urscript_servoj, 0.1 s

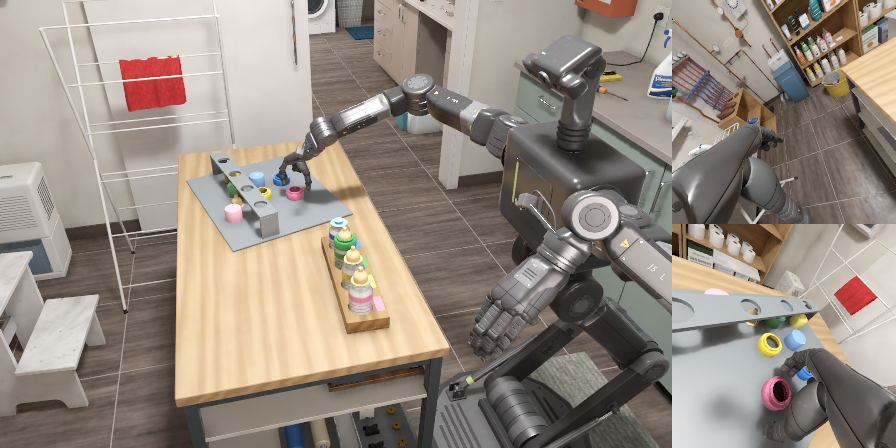R joints 106 68 -122 74 -114 52 -116, 535 -591 70, -1 0 -100, 71 -71 -1, 75, tips 15 2 125, 23 92 125, 6 92 125, -10 40 66, -21 39 60. L joints 96 88 -53 125 85 -98 48, 349 395 317, 0 0 -100, -97 -25 0, 96, tips 15 12 123, 21 -106 124, 4 -106 125, -13 -107 122, -28 -104 102. Torso joints 275. Base. Camera 738 960 950, -17 -81 -55, -98 22 -2
servoj([1.8518, 1.1896, -2.1276, 1.2839, -1.9813, 0.8997, -2.0249]) # right
rq_move(57) # right
set_thumb([0.015, 0.002, 0.125]) # right
set_index([0.023, 0.092, 0.125]) # right
set_middle([0.006, 0.092, 0.125]) # right
set_ring([-0.010, 0.040, 0.066]) # right
set_little([-0.021, 0.039, 0.060]) # right
servoj([1.6797, 1.5423, -0.9292, 2.1903, 1.4755, -1.7183, 0.8313]) # left
rq_move(0) # left
set_thumb([0.015, 0.012, 0.123]) # left
set_index([0.021, -0.106, 0.124]) # left
set_middle([0.004, -0.106, 0.125]) # left
set_ring([-0.013, -0.107, 0.122]) # left
set_little([-0.028, -0.104, 0.102]) # left
set_torso([0.275])
set_base([0.000, 0.000, 0.0000])

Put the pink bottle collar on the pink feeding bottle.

servoj([1.8159, 1.2063, -2.1070, 1.1905, -1.8555, 0.7677, -2.2911]) # right
set_index([0.024, 0.092, 0.125]) # right
